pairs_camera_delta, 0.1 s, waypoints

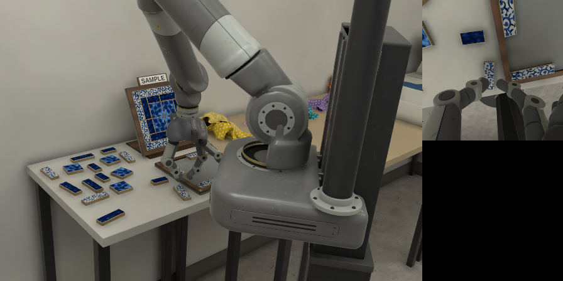R -76 93 1365, -6 92 39, 91 -11 41, 13, tips 0 -19 176, 30 125 157, 0 17 178, -30 125 157. Base. Camera 1482, 6 -92 -39

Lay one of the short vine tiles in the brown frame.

position x=-2 y=+4 z=-7 rotation rx=-0.3 ry=-2.1 rz=-1.3 grip=+1 thumb thumb_x=+0 thumb_y=+1 thumb_z=+0 index index_x=+0 index_y=+0 index_z=+0 middle middle_x=+0 middle_y=+1 middle_z=+0 ring ring_x=+0 ring_y=+0 ring_z=+0 | base forward=+0 left=+0 turn_left=+0.0
